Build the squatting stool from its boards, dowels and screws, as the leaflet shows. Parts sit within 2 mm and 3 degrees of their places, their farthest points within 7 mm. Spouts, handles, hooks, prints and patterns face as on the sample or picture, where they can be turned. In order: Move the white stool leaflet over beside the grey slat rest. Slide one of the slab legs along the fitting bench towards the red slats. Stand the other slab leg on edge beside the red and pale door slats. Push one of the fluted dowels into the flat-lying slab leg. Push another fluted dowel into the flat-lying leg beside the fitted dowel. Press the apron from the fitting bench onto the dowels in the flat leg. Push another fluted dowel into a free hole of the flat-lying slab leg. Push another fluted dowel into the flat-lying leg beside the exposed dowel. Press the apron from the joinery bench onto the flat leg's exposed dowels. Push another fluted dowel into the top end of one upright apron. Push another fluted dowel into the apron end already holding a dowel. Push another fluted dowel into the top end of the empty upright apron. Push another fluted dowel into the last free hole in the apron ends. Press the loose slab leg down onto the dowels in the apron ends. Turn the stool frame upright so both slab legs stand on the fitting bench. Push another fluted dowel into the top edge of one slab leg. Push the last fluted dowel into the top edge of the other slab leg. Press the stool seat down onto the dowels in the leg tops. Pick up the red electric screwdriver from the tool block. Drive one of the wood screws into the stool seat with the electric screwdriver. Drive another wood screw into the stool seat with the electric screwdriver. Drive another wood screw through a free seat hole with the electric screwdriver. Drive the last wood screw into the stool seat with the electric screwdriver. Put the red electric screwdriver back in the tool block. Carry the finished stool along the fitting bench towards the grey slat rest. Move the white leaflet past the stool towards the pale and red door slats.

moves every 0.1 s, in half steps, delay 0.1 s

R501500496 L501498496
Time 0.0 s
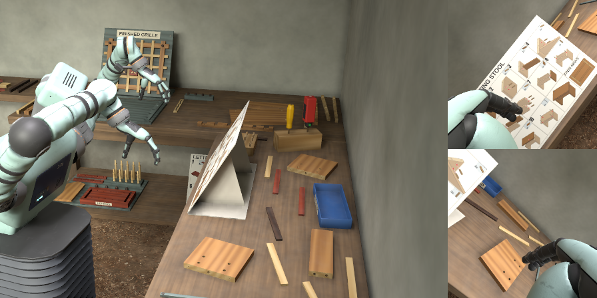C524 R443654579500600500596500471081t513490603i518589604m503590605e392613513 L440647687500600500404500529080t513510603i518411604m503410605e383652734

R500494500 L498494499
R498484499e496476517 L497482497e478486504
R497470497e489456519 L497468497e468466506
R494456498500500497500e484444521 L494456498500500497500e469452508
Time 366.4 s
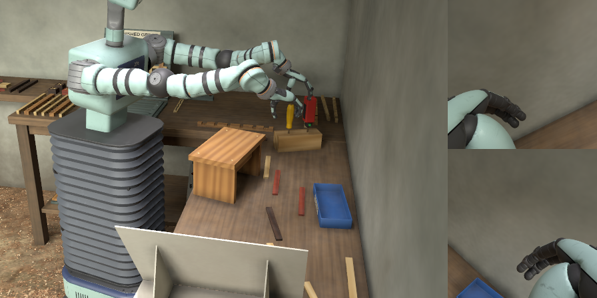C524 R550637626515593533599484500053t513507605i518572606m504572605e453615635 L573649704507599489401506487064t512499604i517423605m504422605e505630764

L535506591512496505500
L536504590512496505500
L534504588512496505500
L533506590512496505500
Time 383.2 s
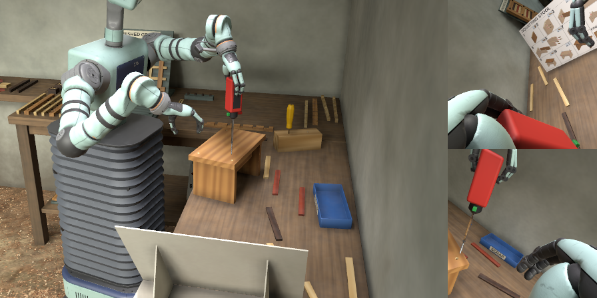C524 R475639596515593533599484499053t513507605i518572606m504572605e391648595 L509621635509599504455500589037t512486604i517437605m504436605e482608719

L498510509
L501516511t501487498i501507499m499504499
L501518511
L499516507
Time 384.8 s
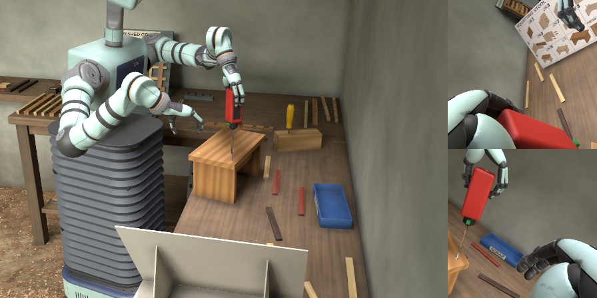C524 R475639595515593533599484499053t513507605i518572606m504572605e391648595 L509630636509599504455500589037t513486604i518437605m503436605e486617722

L497502503
hold
L499500504
hold
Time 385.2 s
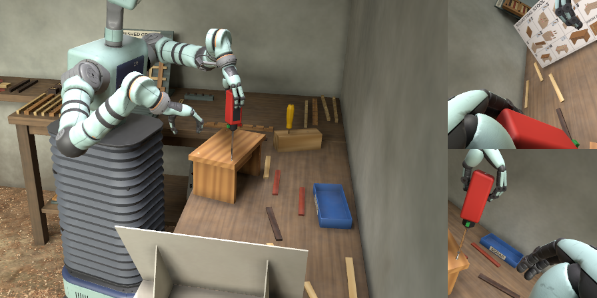C524 R474639596515593533599484499053t513507605i518572606m504572605e391648595 L509632636509599504455501589037t512486604i518437605m503436605e486618722

hold
hold
L499502504
L499506504t501479496i499513498m501506499
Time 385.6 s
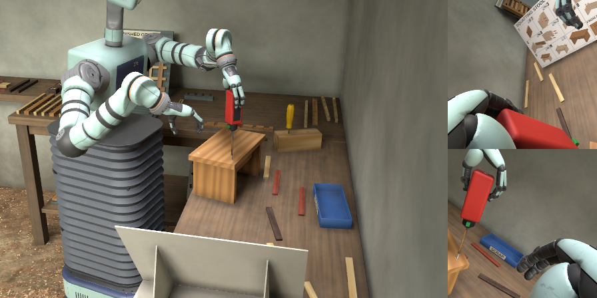C524 R475639596515593533599484499053t513507605i518572606m504572605e391648595 L510632636509599504455501589037t513486604i518437605m503436605e486618722

L499510504t502469491i499520495m501510498
L500516503t503467489i500521494m501511497
L502520501i500522494
L502524501m500511497
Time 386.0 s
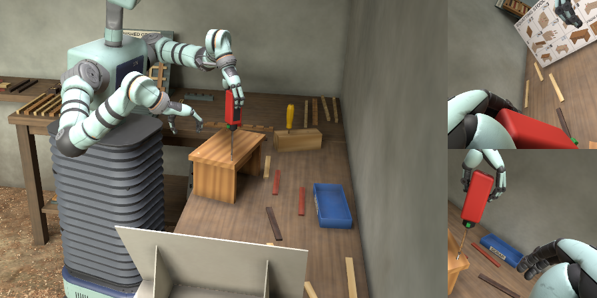C524 R474638596515593533599484500053t513507605i518572606m504572605e391648595 L509632636510599504455501589036t513485604i517437605m504437605e486618722

L503526500
L503528500
R503498500
hold
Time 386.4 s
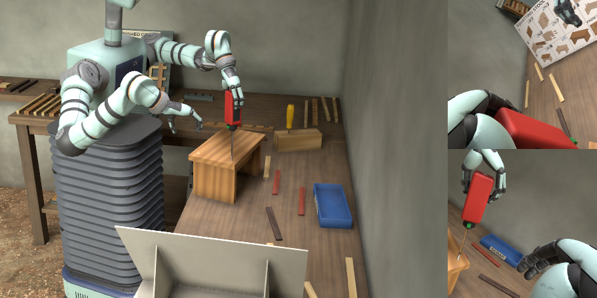C524 R474638596515593533599484500053t513507605i518572606m504572605e391648595 L509633636510599503455502589035t514485604i517437605m503437604e486619722

L504526501
L504526501
L504526501
hold
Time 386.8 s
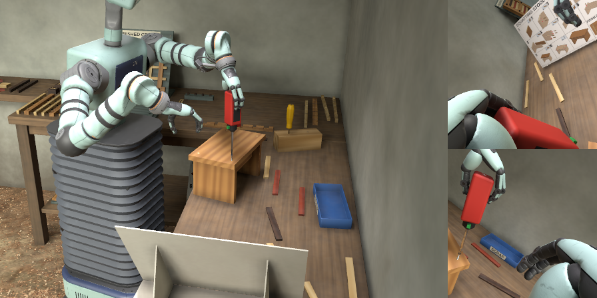C524 R474638596515593533599484499053t513507605i518572606m504572605e391648595 L509633636510599503455501589035t516485604i517437605m503438604e486619722

L503526500
hold
L503526503
L503526503
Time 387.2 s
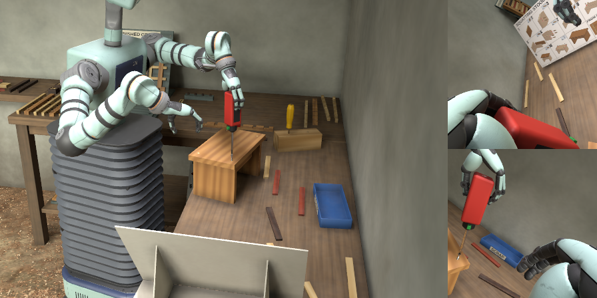C524 R474638596515593533599484500053t513507605i518572606m504572605e391648595 L509633636510599504454501589035t517485604i516437605m503438604e486619722

hold
hold
hold
L503526500
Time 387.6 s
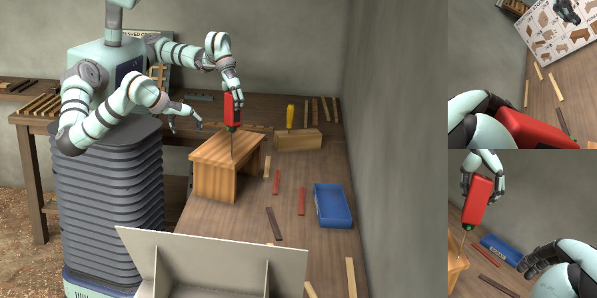C524 R474638596515593533599484500053t513507605i518572606m504572605e391648595 L509634636510599504454501589035t519485604i516437605m503439604e486620722

hold
hold
L503524503
L503524503
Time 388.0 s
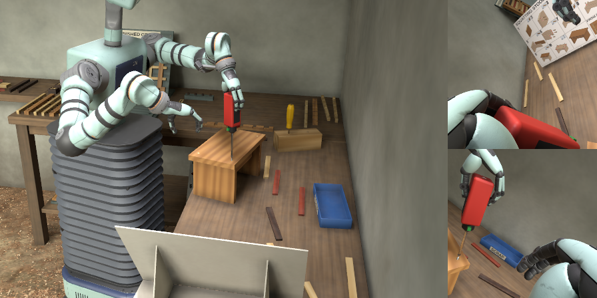C524 R474638596515593533599484499053t513507605i518572606m504572605e391648595 L509634636510599504454501589034t520485604i516437605m503439604e486620722

hold
hold
L504524501
hold
